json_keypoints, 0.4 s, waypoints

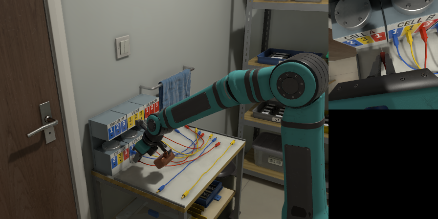R 733 149 57, 51 18 -84, 33 -94 0, 12. Base. Camera -283 763 769, 74 -55 -39, -61 -79 -2
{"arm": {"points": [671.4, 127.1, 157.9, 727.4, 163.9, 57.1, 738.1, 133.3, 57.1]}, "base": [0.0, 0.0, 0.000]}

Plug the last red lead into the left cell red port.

{"arm": {"points": [673.4, 127.7, 157.9, 731.7, 158.3, 57.0, 738.3, 139.0, 57.0]}, "base": [-0.2, 0.1, 0.000]}
